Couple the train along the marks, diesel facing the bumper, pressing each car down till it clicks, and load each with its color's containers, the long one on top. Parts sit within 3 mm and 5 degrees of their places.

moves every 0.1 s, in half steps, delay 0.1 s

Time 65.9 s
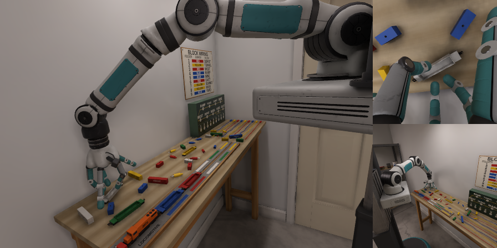C513 R430582397502600507401501517032t500476647i610464632m514520647r486519647l387463629e513461386

R504516499
R504518499
R504516499t500502500i503499497m499498500r501499500
R504510499t500505500m497495500r503496500
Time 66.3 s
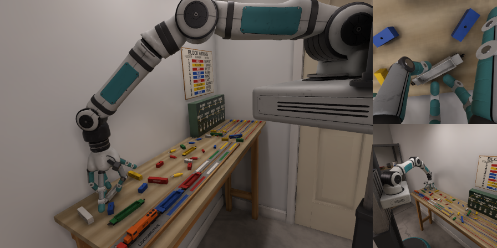C513 R430585397502600507401501517032t500476647i610464632m514520647r486519647l387463629e513464386

R502506499t500505500
R502500499t500505500m496495500r503496500
Rt500505500m496495500r503496500
Rt500501500m499499500r503495500
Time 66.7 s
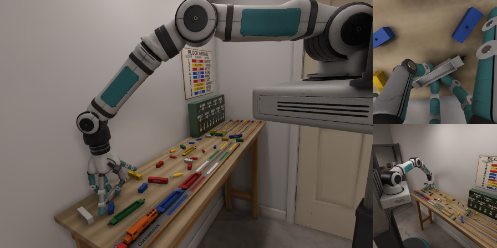C513 R430587397502600507401501517022t500481647i610464632m511515647r489516647l387463629e512465386

Rt500503498i502499498m498497498r501498498
Rt500504497i500500499m498497497r501498498l502501502
Ri499500501l503501503
Ri499500501l504502504
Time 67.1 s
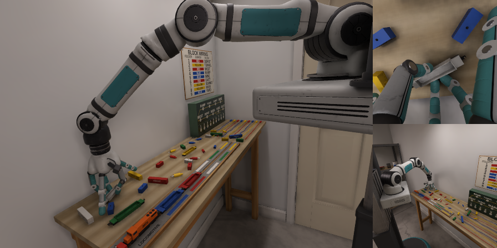C513 R430587397502600507401501517021t500481647i610464632m510514647r490515647l387463629e512465386

Rm499497499
Ri499500500l503501502
R504496499
hold
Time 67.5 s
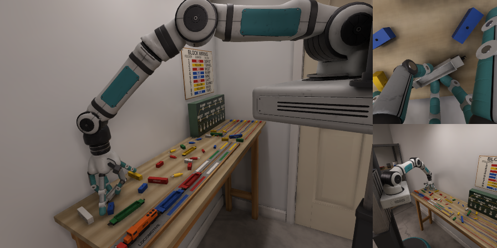C513 R430587397502600507401501517021t500482647i608465633m510515647r489515647l392465633e512465386

R503496500i497501503l504501503
hold
hold
R504480499t500503499i501500499
